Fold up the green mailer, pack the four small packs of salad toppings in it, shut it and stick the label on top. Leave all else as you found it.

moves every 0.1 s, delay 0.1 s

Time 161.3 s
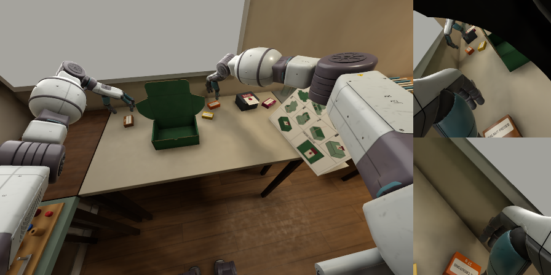C550 R509629452508600504452500588070t521513653i530603654m506603654e588547341 L376628410498600507405501470071t521488653i529397655m506396655e379583296 E490550

hold
hold
hold
L501501502
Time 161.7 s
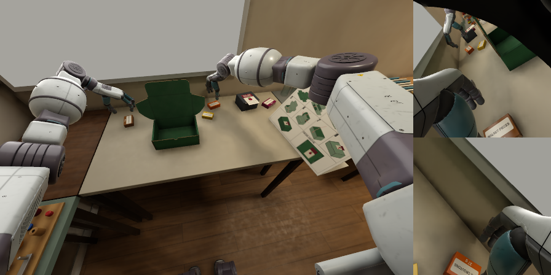C550 R509629453508600504452500588070t521513653i530603654m506603654e588547342 L376628410497600508405500469071t521488653i529397655m506396655e379584296 E490550

hold
hold
hold
R501516499t501500500
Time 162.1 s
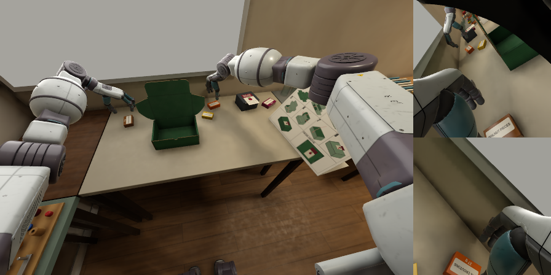C550 R509629452508600504452500588070t521513653i530603654m506603654e588547341 L376628411497600508405500469071t521488653i529397655m506396655e379584296 E490550

R502533498500499500500
R502542498
R502535501e494516500
R501526500e494510501
